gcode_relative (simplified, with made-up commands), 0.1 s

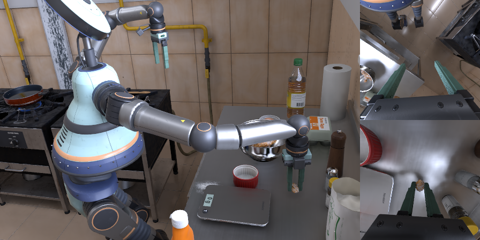R 468 -586 40, 1 1 -100, 84 -54 1, 22. L 376 128 313, 0 0 -100, 0 100 0, 80. Camera -263 -1259 799, 40 80 -45, 87 -49 -9

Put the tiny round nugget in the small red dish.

T1 G91 G1 X-7.3 Y15.9 Z8.4 A-0.1 B-0.1 C0.0 S20.1
